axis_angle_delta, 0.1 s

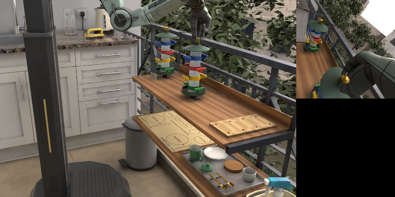R 615 -79 307, -1 0 -100, 68 74 -1, 21, tips 20 36 148, 30 75 149, 8 76 149, -13 49 74. Base. Camera 78 -1511 570, 19 91 -36, 98 -20 1

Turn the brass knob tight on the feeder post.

position: 0.0 0.1 0.0; rotation: -0.02 -0.02 -1.00 20.8; gripper: 0.6; thumb: 0.1 1.7 -0.5; index: -0.1 -0.7 -0.2; middle: 0.0 -0.6 -0.2; ring: 0.0 0.1 -0.3
base: 0.0 0.0 0.0
